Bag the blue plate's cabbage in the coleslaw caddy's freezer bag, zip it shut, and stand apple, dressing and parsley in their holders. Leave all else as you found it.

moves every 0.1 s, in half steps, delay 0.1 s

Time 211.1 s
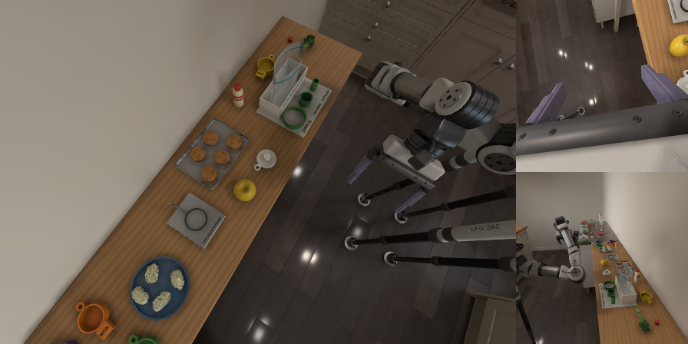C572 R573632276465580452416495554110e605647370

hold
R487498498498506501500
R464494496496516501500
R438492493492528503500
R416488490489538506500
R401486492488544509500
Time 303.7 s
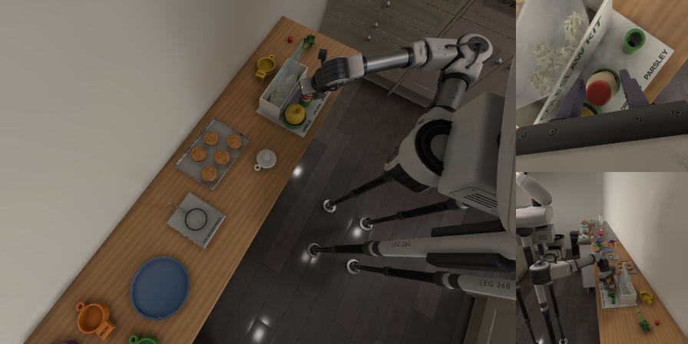C572 R555687387490591540597500524052e651627373

R509428484
R512426493496506499477
R526432525487516498500
R540442558480528497500
R551456586473536497500
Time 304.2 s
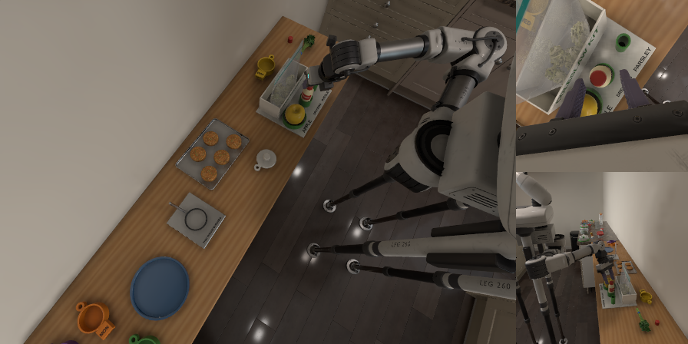C572 R558671386492593537598501519049e653620371

R551468598470540498500
R539488607468542501500
R525506610467544504500
R507524612468544505500
R494534613470542507500
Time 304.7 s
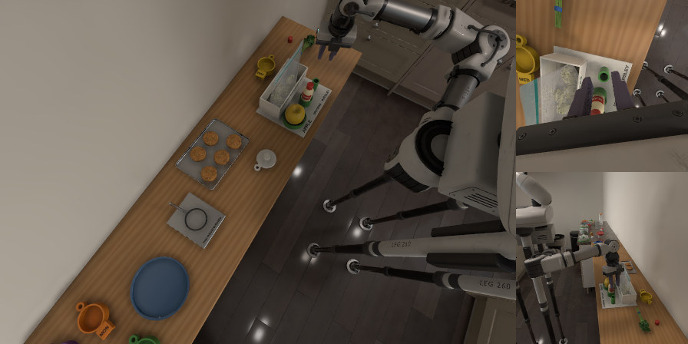C572 R568665410501599513599501484029e652619371

R482544609471540508500
R475550605474540510500
R468554603477540513500
R466556598480538514500
R469548579483530513500
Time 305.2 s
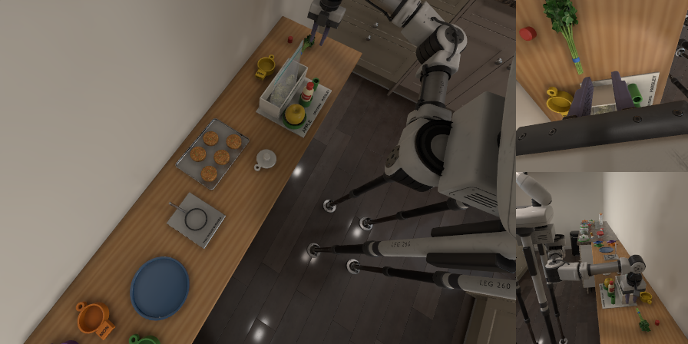C572 R564674437493599488587500451029e633627382

R475538558488520509500
R484522531495512504500
hold
hold
hold
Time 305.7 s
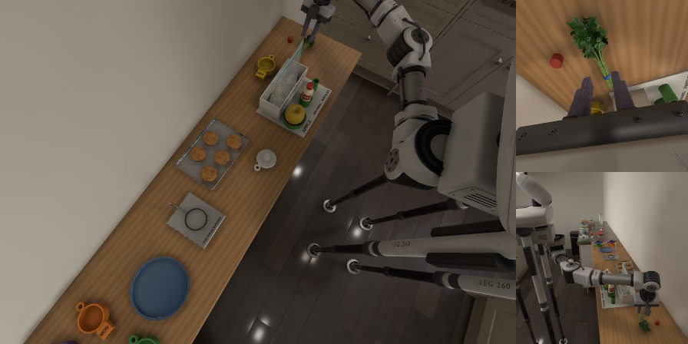C572 R559682450484597480577500437029e618633386

hold
hold
R497524497500490500500
R491546493500480500497
R490560491500482500500
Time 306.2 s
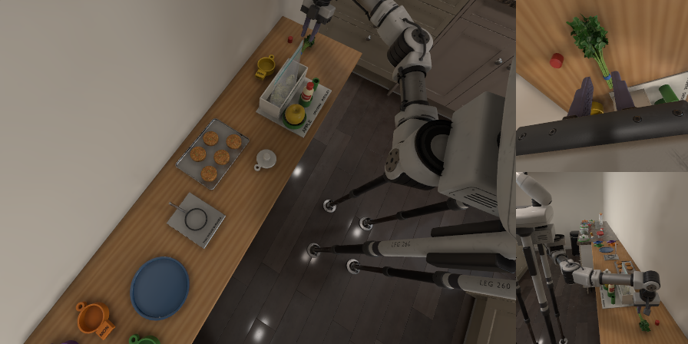C572 R559683450484597480579500438029e618633386

R493554494502490499500
R498550494
R499542496500498500497
R499528498
R498510501500500500497
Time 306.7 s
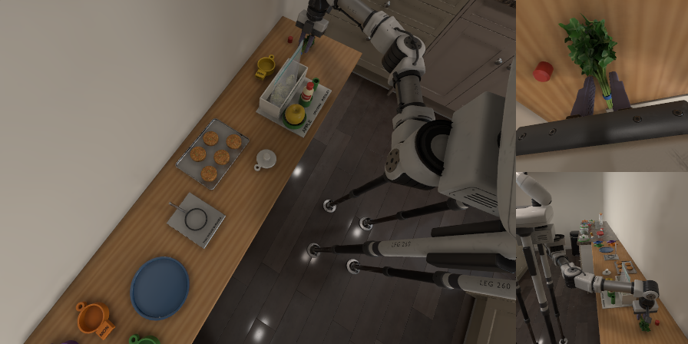C572 R557696448487597479584500446023e617640386

hold
R500498500500500500497
hold
R500500500500500500497
hold
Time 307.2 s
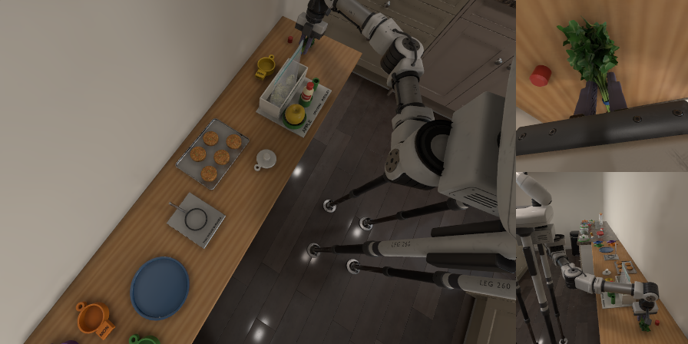C572 R557698448487597479584500446017e617640386

R500500500500500500497
hold
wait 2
R500474500
R503448497502496499500
R508430493509482497500
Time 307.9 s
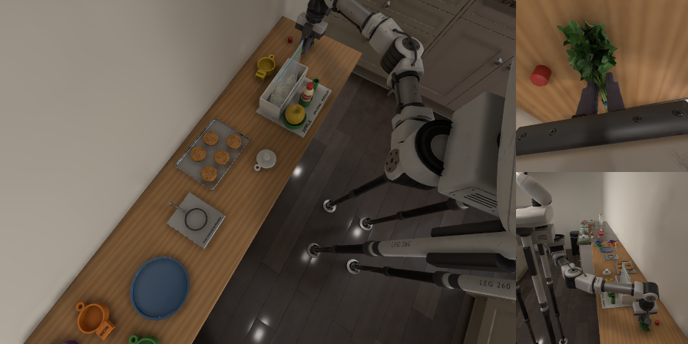C572 R557697448487597479584500446013e617640386

R514434486514468493500
R517446483520458491500
R521460482523452492500e543476490
R521472482525450493500
R519474482526450495500
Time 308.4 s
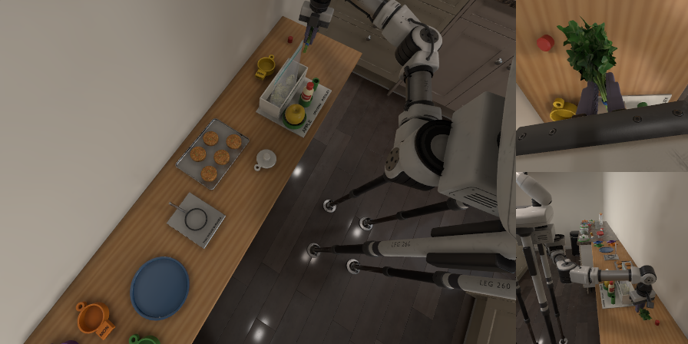C572 R560682445496599490596500470013e624631384

R518478480526448497500
R518476480527448499500
R517476481527450503500
R515476482525450506500
R512478481524450506500
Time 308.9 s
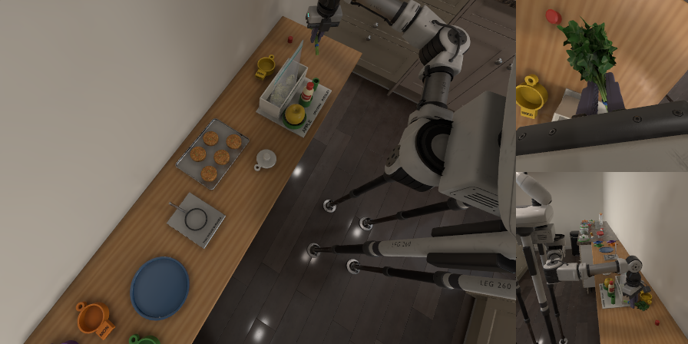C572 R565676440498599512599500515013e639627379

R512476481524448508500
R512474481523448511500
R512474481522450513500
R509474478521450516500
R508476476520450518500
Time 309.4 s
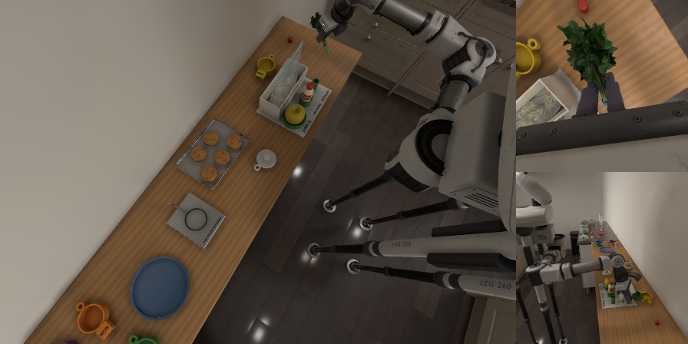C572 R568670435482594528583500556013e655628370

R508478476520450520500
R506478476518450521500
R506478475515448522500
R503478473513448523500e518578474
R502480471511448524500e507596478
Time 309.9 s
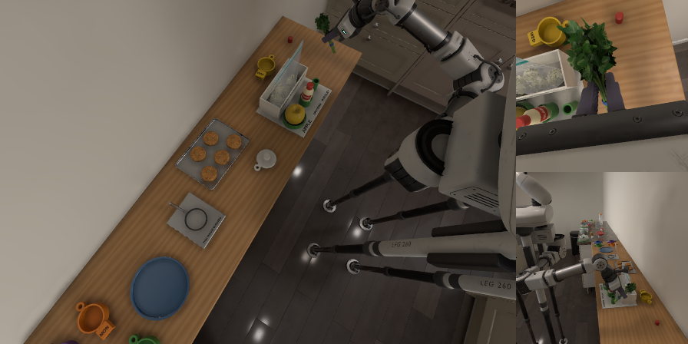C572 R570664429453584528551500586013e668640360

R501482468509450524500e496588484
R501482468505450526500
R500484466503448526500
R498488465501448527500e489534500
R495490463501448525500
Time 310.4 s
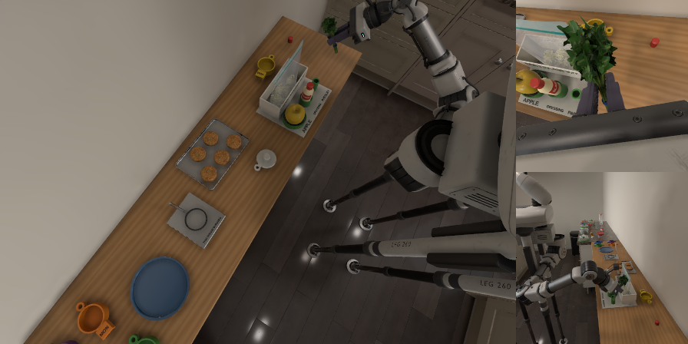C572 R570660421429570507510501600013e668659356

R494492462497448527500
R494494460494448525500
R490498461493450526500
R487502458490450525500
R482510456487448524500
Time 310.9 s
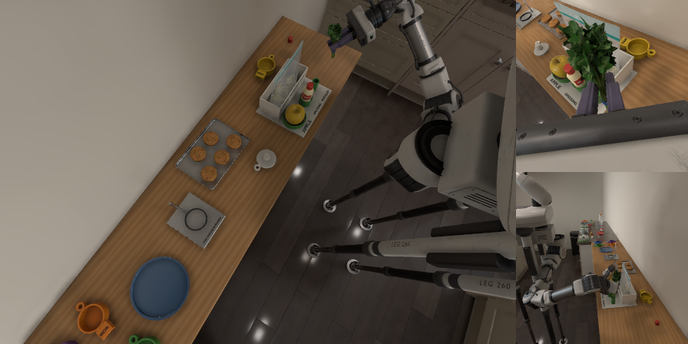C572 R569658411419552471466501594013e661666359

R478518457487448522500
R476528458486450520500
R477534461485454518500
R485540469488464513500e465512515
R491542480490478508500e486498509
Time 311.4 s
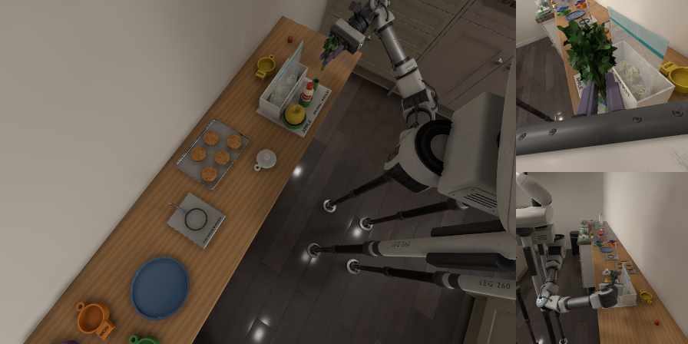C572 R564663401432531433430500571013e648674366

R497528491496490501500e501492502
Re501496502
R500502500
R500502500500500500500
R500500500
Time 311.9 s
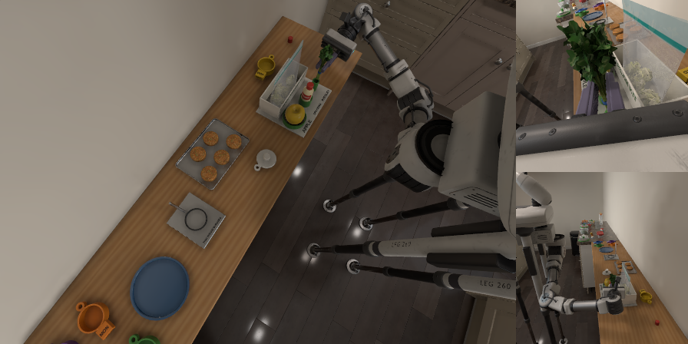C572 R563668398439527425423501563013e646673367

R498504501
R496514501
R496524501
R498530501
R500532500e502506495
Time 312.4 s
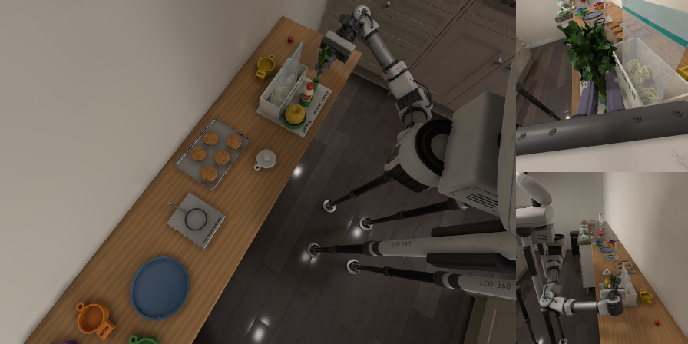C572 R562671398439526425423501563013e646674367

R500532500e510492498
R501532502e510490498
R501534502e505500496
R500534500
R499532498
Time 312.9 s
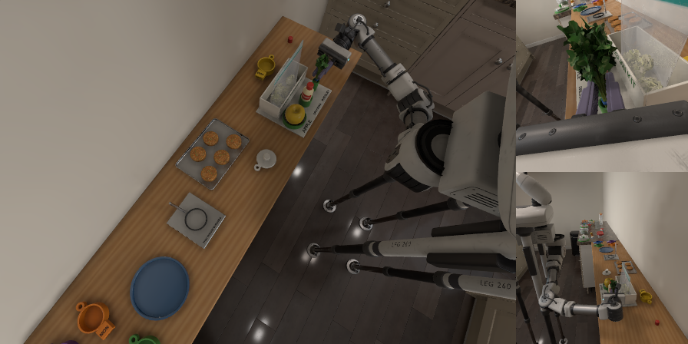C572 R562679398439526425423501563013e647674366

R502524499
R502512499
hold
hold
R500502500499500498515
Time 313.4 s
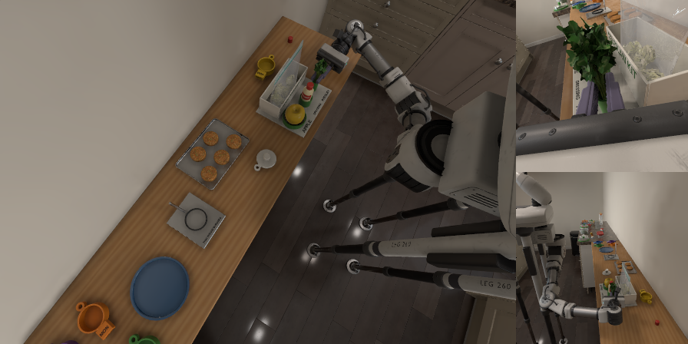C572 R562684398439526425423501563013e646677365

hold
hold
hold
hold
hold
R508496510
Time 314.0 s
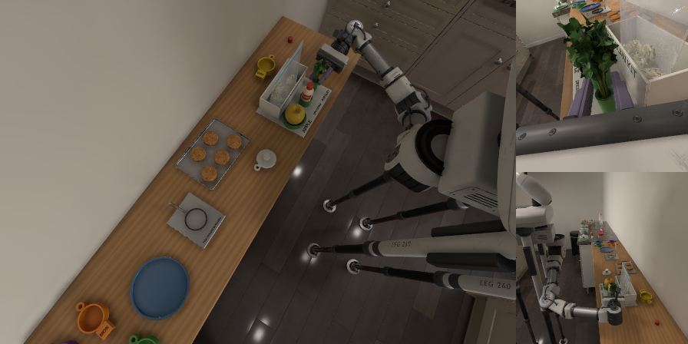C572 R563684398439526425423501563028e646677365

R520488527e500476513
R533476543e505450524
R542462551e502440529
R545446554500500500540e498438529
R542434551501500502540e498428529
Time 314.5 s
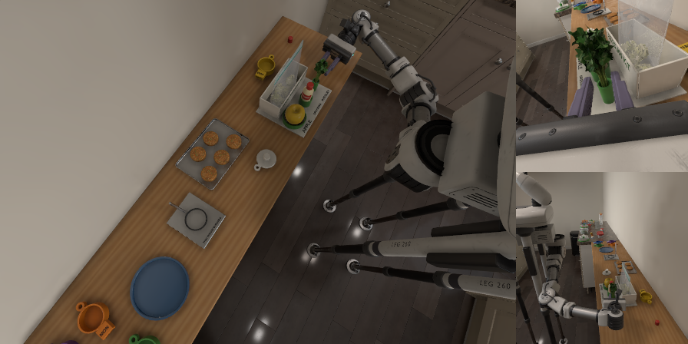C572 R569678407439526425423501563028e647669369

R535432545500500500540e494432525
R530440536500500500540e492444520
R520460525500500500540e492464514
R509480512500500500540
R503496503500500500500
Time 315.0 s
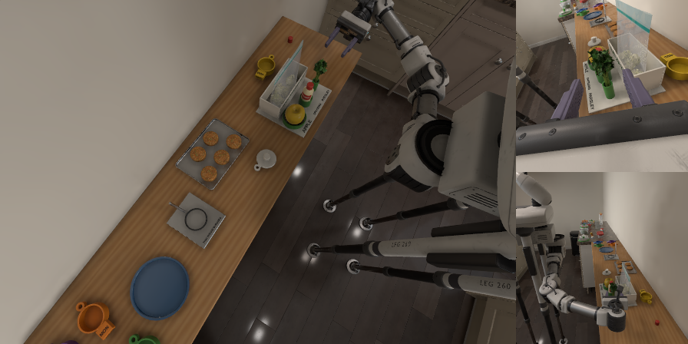C572 R577664416439526425423501564066e645654375

R500500500
hold
hold
hold
hold
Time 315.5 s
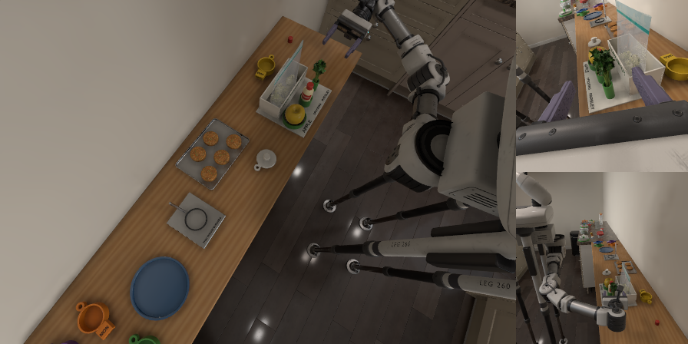C572 R577664416439526425423501564085e645654375

hold
hold
hold
hold
hold
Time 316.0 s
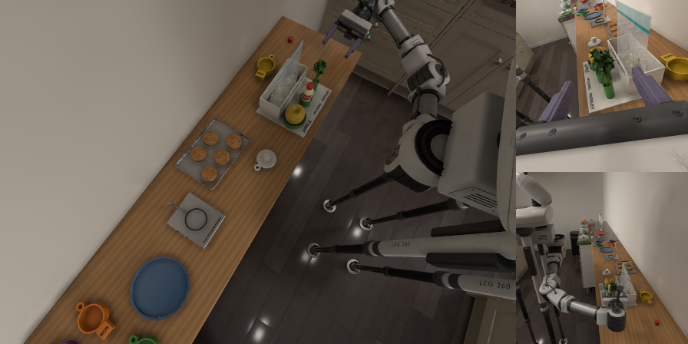C572 R577664416439526425423501564085e645654375

hold
hold
hold
hold
hold
